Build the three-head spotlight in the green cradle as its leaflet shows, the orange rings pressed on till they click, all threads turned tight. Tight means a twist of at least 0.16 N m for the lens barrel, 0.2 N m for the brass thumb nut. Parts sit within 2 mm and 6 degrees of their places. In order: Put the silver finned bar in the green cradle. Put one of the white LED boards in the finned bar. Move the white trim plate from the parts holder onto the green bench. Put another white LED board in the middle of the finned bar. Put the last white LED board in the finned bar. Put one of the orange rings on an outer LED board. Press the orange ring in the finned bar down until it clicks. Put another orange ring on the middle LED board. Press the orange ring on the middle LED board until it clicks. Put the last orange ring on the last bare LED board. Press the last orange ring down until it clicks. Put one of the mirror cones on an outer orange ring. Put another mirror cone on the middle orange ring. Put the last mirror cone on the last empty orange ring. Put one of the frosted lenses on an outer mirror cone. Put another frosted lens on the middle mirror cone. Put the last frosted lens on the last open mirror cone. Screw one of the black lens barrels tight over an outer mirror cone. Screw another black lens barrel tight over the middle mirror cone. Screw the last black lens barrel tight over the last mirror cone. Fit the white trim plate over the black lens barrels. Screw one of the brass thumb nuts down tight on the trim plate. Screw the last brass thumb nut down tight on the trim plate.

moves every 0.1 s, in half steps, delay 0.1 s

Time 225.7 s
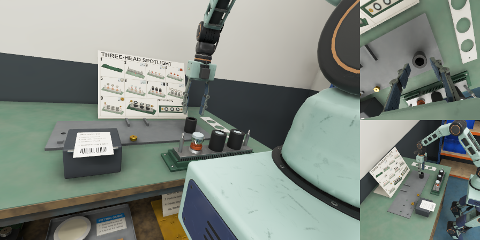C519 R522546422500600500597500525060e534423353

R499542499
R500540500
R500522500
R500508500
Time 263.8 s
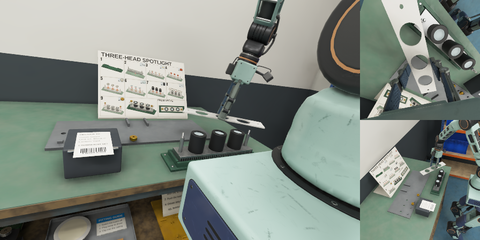C519 R546540403479598503487500401059e542413341

R472498404497440500500
R475500410497442500500
R481502428497454500500
R487502453497470500500
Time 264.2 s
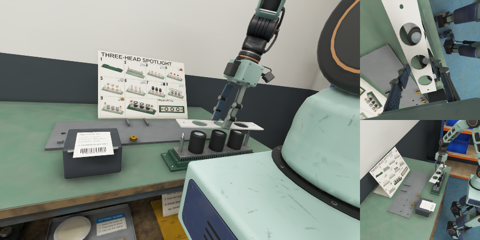C519 R540540383481598494531500405059e544407330

R493502477497484500500
R498500491
R500500500499500501500
hold
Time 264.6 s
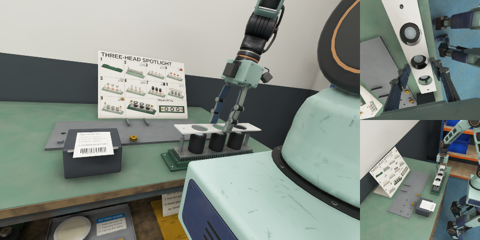C519 R539540378482598490541499409059e544405328

hold
hold
R500504500
R501508501503500500500
R501510501
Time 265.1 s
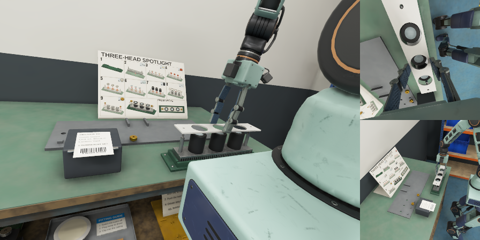C519 R539541378481598490541499409059e544406328

R501510499
R500510500500498500500
R500510500
R500510500
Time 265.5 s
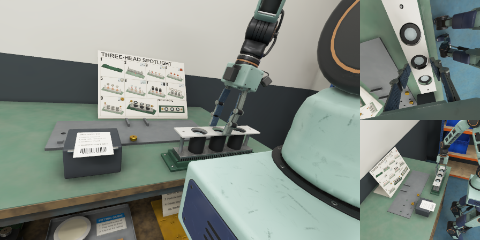C519 R539543378481598491542500409059e544406330

R500512500
R500512500
R500510500
R500508500
